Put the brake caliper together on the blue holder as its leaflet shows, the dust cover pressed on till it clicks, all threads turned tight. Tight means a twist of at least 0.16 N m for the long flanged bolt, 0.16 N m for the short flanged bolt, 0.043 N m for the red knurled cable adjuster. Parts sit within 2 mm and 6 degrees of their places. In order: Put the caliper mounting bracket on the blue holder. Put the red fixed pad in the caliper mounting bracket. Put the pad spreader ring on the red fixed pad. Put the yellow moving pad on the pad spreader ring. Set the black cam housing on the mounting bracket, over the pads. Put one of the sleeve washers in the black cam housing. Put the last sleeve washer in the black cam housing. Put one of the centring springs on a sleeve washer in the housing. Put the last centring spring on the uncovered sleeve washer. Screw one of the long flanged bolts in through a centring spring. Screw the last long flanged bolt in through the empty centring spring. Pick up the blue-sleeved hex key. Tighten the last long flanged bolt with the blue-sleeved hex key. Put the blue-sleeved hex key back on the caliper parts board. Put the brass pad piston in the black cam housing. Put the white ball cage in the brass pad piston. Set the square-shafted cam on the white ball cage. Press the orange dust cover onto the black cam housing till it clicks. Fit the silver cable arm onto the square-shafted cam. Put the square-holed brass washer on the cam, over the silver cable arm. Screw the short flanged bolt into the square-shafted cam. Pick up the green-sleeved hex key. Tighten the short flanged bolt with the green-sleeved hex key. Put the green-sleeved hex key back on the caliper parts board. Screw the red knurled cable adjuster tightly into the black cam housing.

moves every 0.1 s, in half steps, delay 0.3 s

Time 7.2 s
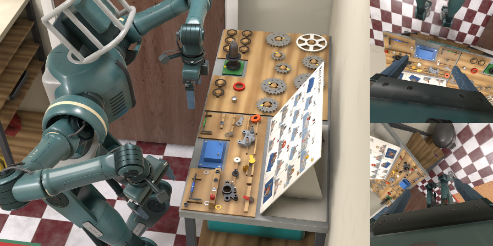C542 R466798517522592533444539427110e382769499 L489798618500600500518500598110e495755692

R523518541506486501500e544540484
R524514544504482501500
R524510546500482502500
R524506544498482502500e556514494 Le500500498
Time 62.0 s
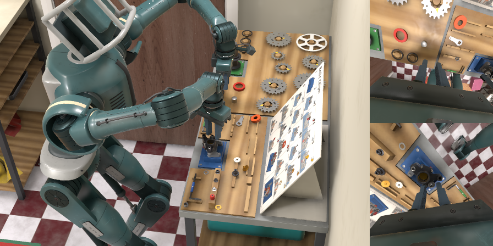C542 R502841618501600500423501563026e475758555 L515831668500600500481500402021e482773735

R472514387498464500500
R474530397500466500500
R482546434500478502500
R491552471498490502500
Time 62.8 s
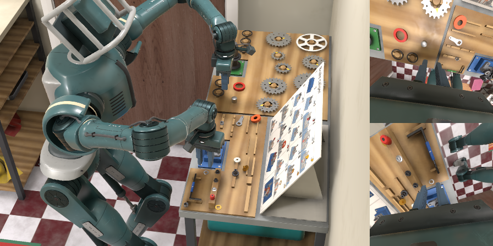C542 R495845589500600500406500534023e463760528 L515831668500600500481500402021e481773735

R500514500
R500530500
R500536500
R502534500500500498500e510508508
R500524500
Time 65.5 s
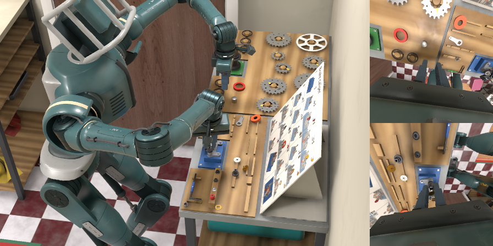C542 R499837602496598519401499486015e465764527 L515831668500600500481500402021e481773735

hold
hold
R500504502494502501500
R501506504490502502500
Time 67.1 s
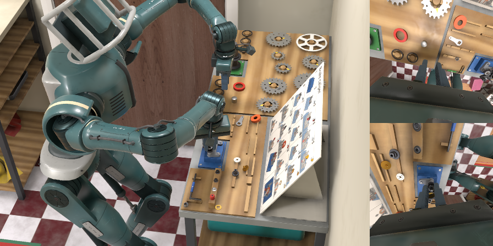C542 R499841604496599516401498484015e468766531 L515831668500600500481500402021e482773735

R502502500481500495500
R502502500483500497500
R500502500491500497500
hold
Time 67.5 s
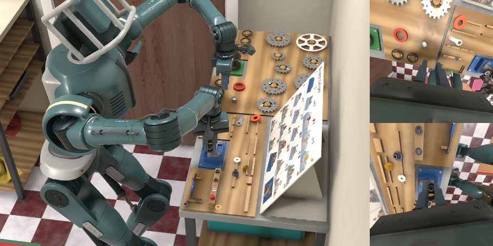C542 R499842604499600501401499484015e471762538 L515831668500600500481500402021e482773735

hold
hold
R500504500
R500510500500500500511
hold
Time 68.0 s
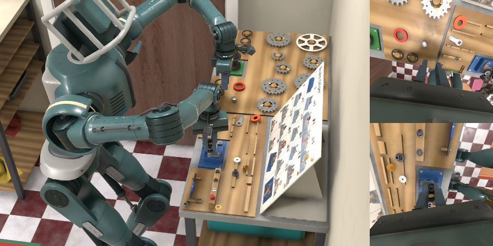C542 R499842604500600495401499484015e472760542 L515831668500600500481500402021e482773735

hold
R500502500
hold
hold
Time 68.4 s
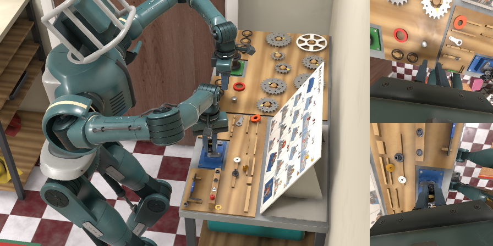C542 R499843604500600495401499484015e472761542 L515831668500600500481500402021e482773735

hold
R500494500
R500484500
R499460496
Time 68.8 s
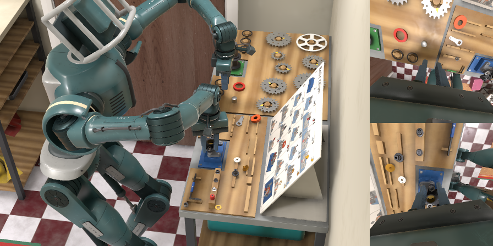C542 R499843604500600495401499484026e472761542 L515831668500600500481500402021e482773735

R496442487 L499502496500498500503
R483454448500504502500e461472450 L497516472500488500500
R471478406502508502500e442486415 L494534442500476500500
R465492384504510499500e427498399 L491550414500466500500
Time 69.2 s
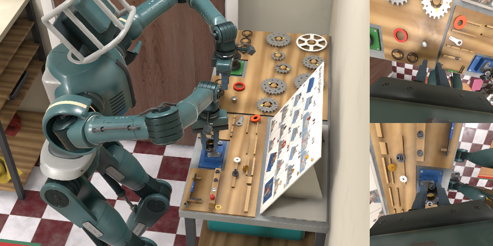C542 R499839604500600495401499484026e471759541 L515831668500600500481500402021e481773735

R463496383502510500500 L487558405500462500500
R463498385502508500500 L488552421500468500500e542508430
R463498385502508500500 L492540445500476500500
R463496383500510502500 L497522472
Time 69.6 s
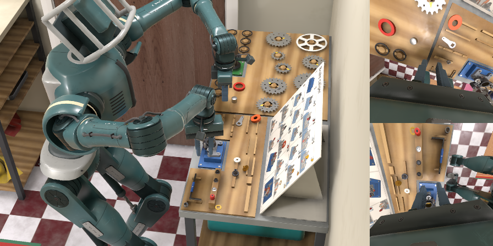C542 R494832586500600497401500489026e459756525 L514838656499600500497500400024e488774727

R464496387500508502500 L501508492
R471498408500506500500e415532454 L500500500
R478500433500506500500e439520474
R489500463e470510489
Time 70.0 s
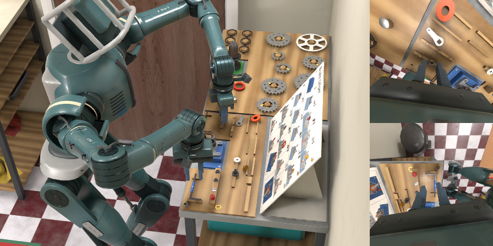C542 R486831561500600499400500496026e438761506 L512847643499600500516500401024e495776715

Re493506497 L500500502500498500500
hold
hold
L500512500
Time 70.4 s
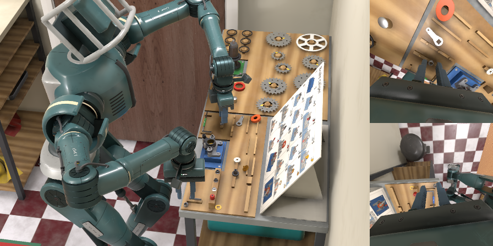C542 R481831545500600500400500500026e423767498 L512847643499600500515500401024e495776715

L500522500
R500500500 L500526500
L502522500
L500514500
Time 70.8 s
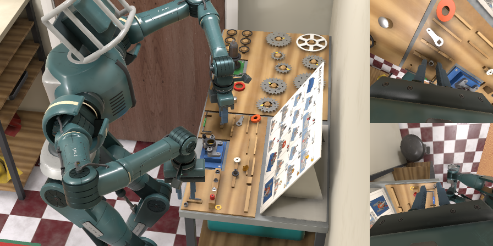C542 R481831545500600499400500500026e423767498 L512848643499600500516500401024e495776715

L500508498500502500483
hold
hold
hold
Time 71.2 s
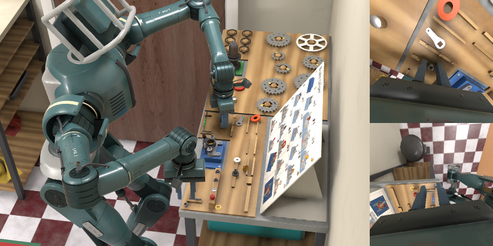C542 R481831545500600499400500500026e423767498 L512853643499600500516500401024e496779714

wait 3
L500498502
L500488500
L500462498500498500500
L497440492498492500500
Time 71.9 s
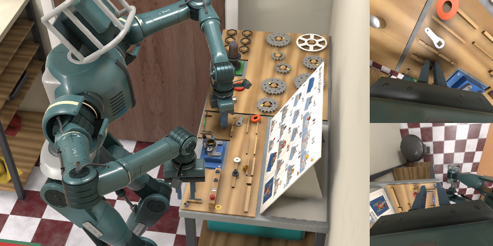C542 R481831545500600499400500500026e423767498 L512853643499600500515500401012e496779714

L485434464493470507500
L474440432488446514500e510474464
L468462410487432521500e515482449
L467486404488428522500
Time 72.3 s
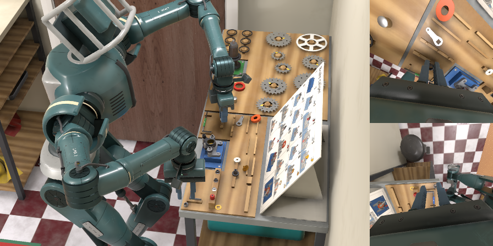C542 R481831545500600499400500500026e423767498 L512845643499600499518499402012e495775715

L472508424491440520500
L481518451495460515500
L490516477497480507500
hold
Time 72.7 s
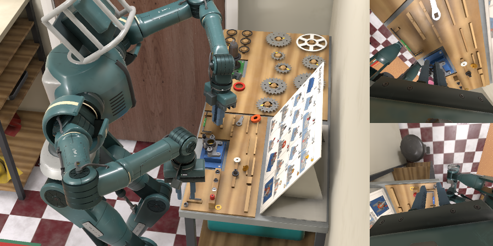C542 R481831545500600499400500500026e423767498 L505837625488599488562498421012e498772705

L500500500500500500500
hold
hold
L502504500500498500500
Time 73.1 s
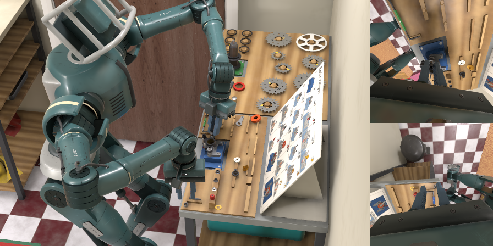C542 R481831545500600499400500500026e423767498 L503839618485597483575500434012e499774701

L502508500
L500510500
L500508500
hold
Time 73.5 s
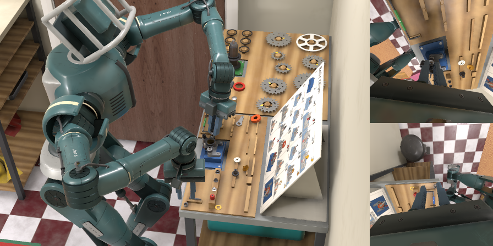C542 R481831545500600499400500500026e423767498 L503839618485597483576501435012e500774701

L500502500
hold
L498502498
L497502496
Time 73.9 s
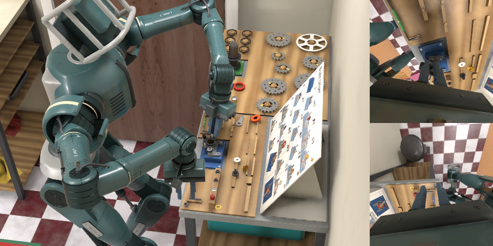C542 R481831545500600499400500500026e423767498 L503841618485597483576501435012e500775701

L497500496
L500500498505500495500
L500500500512500488500
L500502500516500485500
L500502500516500487500
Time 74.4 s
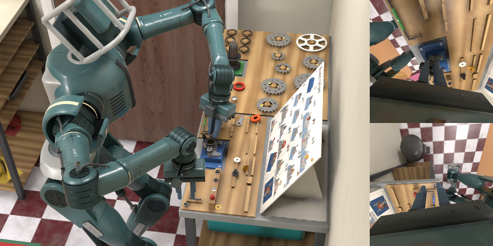C542 R481831545500600499400500500026e423767498 L503841618485597483576501435012e500775700

L502502502514500487500
L502502502512500488500
hold
hold
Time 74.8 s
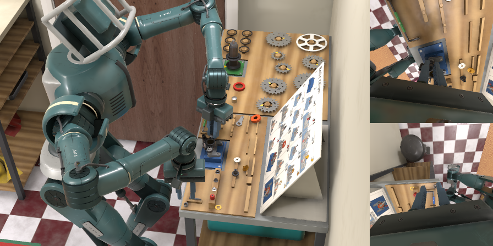C542 R481831545500600499400500500026e423767498 L503842618494600494576500435012e500771695

hold
R499518514500500500497 L500502500
R497540529e525516502 L500506500500500500512
R495558541 L500506500
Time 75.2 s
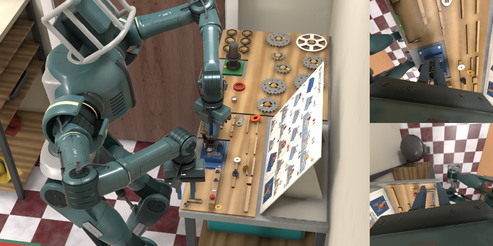C542 R481831545500600499400500500026e423767498 L503842618500600499576500435012e500769692

R494568546 L500502500
R494560538 L500494500
R498544523 L500486502
R500522510 L503468508500502500500
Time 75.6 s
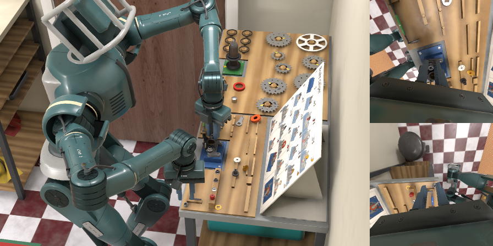C542 R481839551500600499400500500023e428770499 L503843618500600499576500435021e500769691

L509454519500508500500
L525462550500520500500
L541482582500534500500
L548492597500540500500
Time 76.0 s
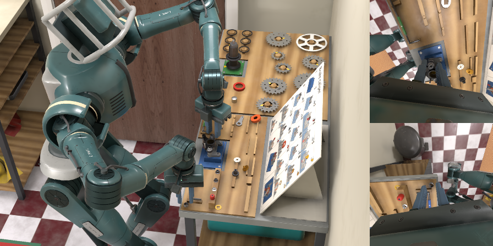C542 R480849557500600499400500500023e435772501 L503839619500600499575500434024e500767693

L548494599500540500500
L548492599502540500500
L548492597502540500500
L548494597500538500500
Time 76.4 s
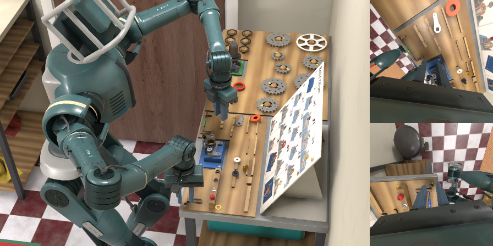C542 R480849557500600500400500500023e435772501 L511834634500600499559499419024e496767708

L547494593500538500500e467506555
L538494575502532500500
L526496552502522500500
L513498528
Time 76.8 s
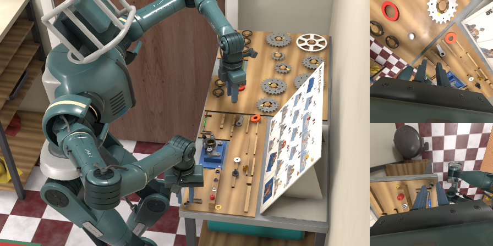C542 R480849557500600500400500500023e435772501 L522832656499600499533499406024e489771724

L504500509500504500500
hold
L500500498
hold
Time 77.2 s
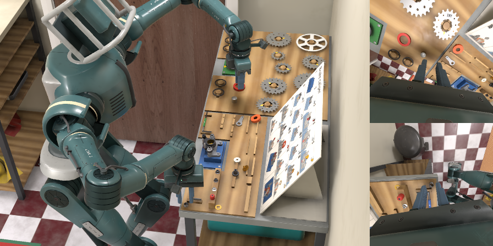C542 R480848557500600500400500500023e435772501 L528831668499600499516499401024e485772730

hold
hold
L500500498
hold
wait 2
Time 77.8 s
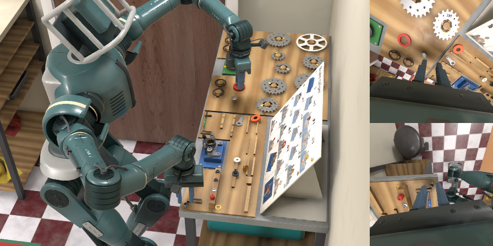C542 R480848557500600500400500500023e435772501 L528831668499600499515500401024e485772730

R500512500
R502522498
R500526498
R500524500
R500516500
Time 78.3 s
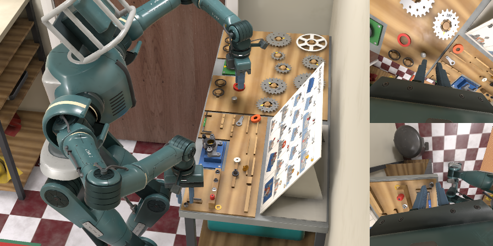C542 R480849557500600500400500500023e435772501 L528831668499600499515499401024e485772730

R500508500500500500484e502514500
Re500512498
hold
L500500500
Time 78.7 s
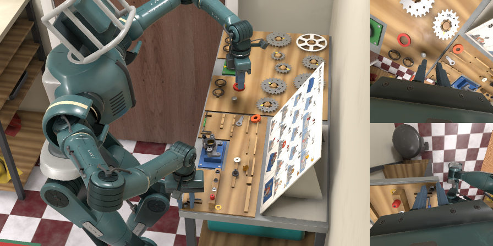C542 R480854557500600500400500500023e436774501 L528831668499600499515500401024e485772730

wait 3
R498498498
R498488498
R500462500
R503438506
